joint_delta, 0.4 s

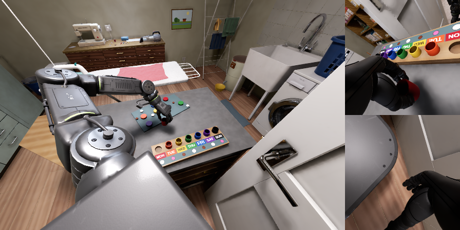R joints 1 14 -108 22 -35 -18 141, 41 -261 355, -49 -8 -87, 87 -2 -49, 81, tips 13 -10 103, 18 89 104, 3 90 105, -11 90 102, -24 88 86. L joints 63 99 -86 110 125 -52 -77, 348 402 872, 0 1 -100, -38 92 1, 27, tips 12 -19 104, 21 -57 105, 5 -59 105, -9 -36 47, -18 -35 43. Torso joints 692. Base. Head 48 47. Camera 104 61 1363, 46 51 -73, 74 -67 0

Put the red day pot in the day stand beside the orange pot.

R502505500511510495490500t500500500i500500500r500500500 L525525461599481427391485t501482496i498508498m500509497r500500500l500500500 B500500500
